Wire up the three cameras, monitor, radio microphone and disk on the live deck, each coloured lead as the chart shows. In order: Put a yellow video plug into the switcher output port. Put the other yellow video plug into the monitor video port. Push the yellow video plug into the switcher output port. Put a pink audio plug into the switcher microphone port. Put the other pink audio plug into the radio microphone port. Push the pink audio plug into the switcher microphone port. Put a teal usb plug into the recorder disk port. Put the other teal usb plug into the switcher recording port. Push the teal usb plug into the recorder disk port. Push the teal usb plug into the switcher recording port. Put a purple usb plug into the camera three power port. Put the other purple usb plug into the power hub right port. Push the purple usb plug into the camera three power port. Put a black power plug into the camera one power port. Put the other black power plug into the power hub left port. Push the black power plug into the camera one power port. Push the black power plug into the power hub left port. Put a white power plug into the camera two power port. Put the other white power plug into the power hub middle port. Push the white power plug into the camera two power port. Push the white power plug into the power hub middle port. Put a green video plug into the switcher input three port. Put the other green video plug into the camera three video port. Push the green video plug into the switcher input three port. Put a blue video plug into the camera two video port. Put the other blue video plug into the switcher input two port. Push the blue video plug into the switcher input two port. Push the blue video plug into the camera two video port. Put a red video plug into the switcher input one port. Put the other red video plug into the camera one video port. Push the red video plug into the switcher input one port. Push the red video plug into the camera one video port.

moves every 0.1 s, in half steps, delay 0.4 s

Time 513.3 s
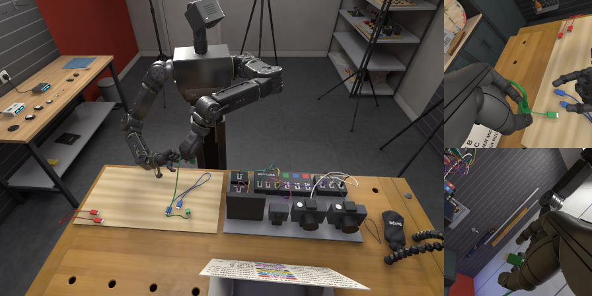C543 R449676417549484414582473551031t513510604i513569605m505537562r492534555l482532550e370683508 L464654410498600503572500569008t513476604i513449606m506462553r491464547l482465543e545610468

R434504485568558525500e452342442 L492430506442524506500
R432508485570560525500 L492432506442522508500
R438514490574556521500 L492432506442522508500
R454520494576550515500 L490434506442524508500
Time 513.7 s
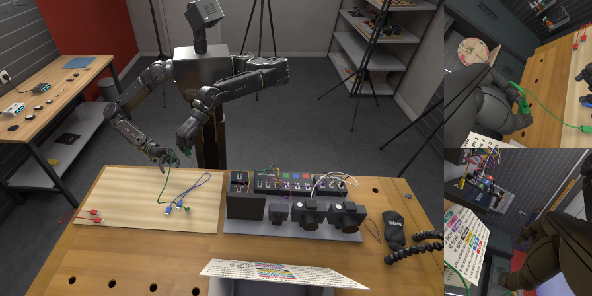C543 R441678415526518405594473521031t513510604i513569605m505537562r492534555l482532550e358669506 L463645409495597476579519558008t513476604i513449606m506462553r491464547l482465543e549605471

R474526496578540499500 L492436506444524506500
R492532494580532483500 L492438504444522506500
R506536494578526469500 L494442502448520506500
R516540496576524459500 L494446502450518506500
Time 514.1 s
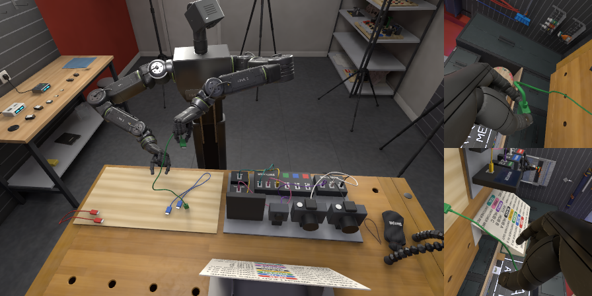C543 R430680412492553415597485482031t513510604i513569605m505537562r492534555l482532550e352647498 L461633409487584448584537539008t513476604i513449606m506462553r491464547l482465543e554603473

R520544498574522453500 L494450502454518506500
R520546498574520449500 L496454502458516504500
R520548498574520449500 L496458504462516504500
R520548498572520449500 L496462502466514504500
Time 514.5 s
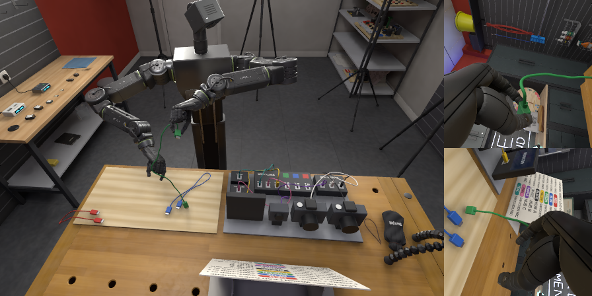C543 R426686412482583448591494458031t513510604i513569605m505537562r492534555l482532550e356643491 L459623408477565427587548515008t513476604i513449606m506462553r491464547l482465543e557607474

R518548498572520449500 L496466502470512504500
R516550496572520449500 L498470500474510504500
R516548496570520449500 L498474502476508504500
R514546496568520453500 L500478502480508502500
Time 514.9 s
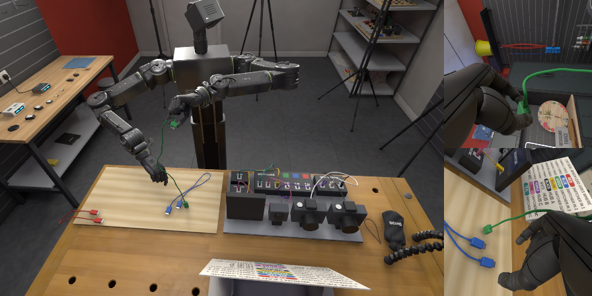C543 R430695413505600492582492443031t513510604i513569605m505537562r492534555l482532550e361647484 L457614408468544416586551494008t513476604i513449606m506462553r491464547l482465543e560613473

R514540498558518458500 L500484504484506502500
R512532500546514468500 L500486504
R508520500528510480500 L500492504494502502500
R504508502514506490500
